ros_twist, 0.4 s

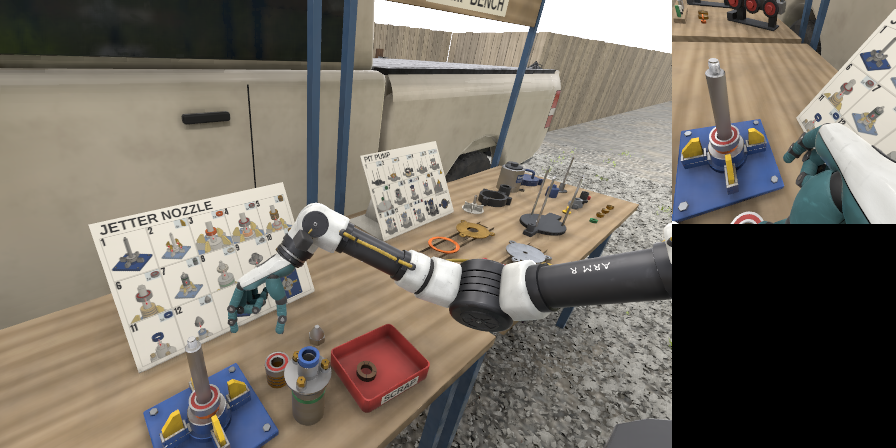R 587 -359 917, -3 45 -89, 100 7 0, 46, tips 15 5 125, 15 88 126, 7 44 74, -10 40 66, -22 39 60. Base. Camera 437 82 1377, 3 -88 -47, -100 -5 5

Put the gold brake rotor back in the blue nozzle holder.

twist: {linear: {x: -0.002, y: -0.002, z: -0.001}, angular: {x: 0.01, y: 0.01, z: 0.01}}
gripper: {position: 0.046}
thumb: {thumb_x: 0.000, thumb_y: -0.005, thumb_z: 0.000}
index: {index_x: 0.002, index_y: 0.006, index_z: 0.000}
middle: {middle_x: -0.001, middle_y: 0.000, middle_z: 0.016}
ring: {ring_x: 0.000, ring_y: 0.000, ring_z: 0.000}
little: {little_x: 0.000, little_y: 0.000, little_z: 0.000}
cmd_vel: {linear: {x: 0.000, y: 0.000}, angular: {z: 0.000}}
